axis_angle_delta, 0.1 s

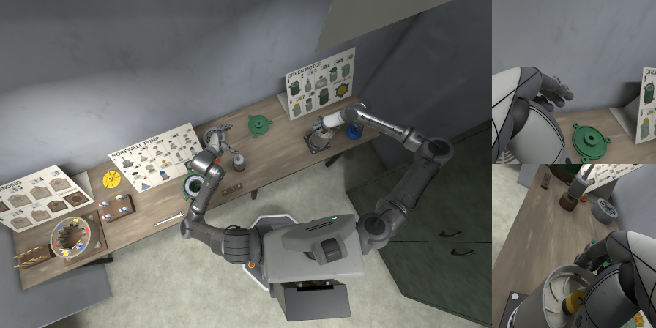R 609 -236 173, -1 -1 -100, -2 100 -1, 93, tips 9 -6 134, 26 101 136, 7 105 135, -12 101 131. L 555 240 291, 19 -74 -64, -97 -26 0, 104, tips 8 15 130, 25 -117 132, 7 -117 133, -12 -118 128. Base. Camera 97 201 1436, 28 -1 -96, -7 -100 -1

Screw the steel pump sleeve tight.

right position: 0.0 0.1 -0.1; rotation: 0.00 -0.04 -1.00 22.5; gripper: 7.8; thumb: 0.0 1.9 0.3; index: -0.1 -1.2 0.1; middle: 0.0 -0.8 0.0; ring: 0.0 -0.5 0.0
left position: 0.0 0.0 -0.1; rotation: -0.03 0.85 0.53 0.1; thumb: 0.0 0.0 -0.1; index: 0.0 0.0 0.0; ring: 0.0 0.1 0.0
base: 0.0 0.0 0.0
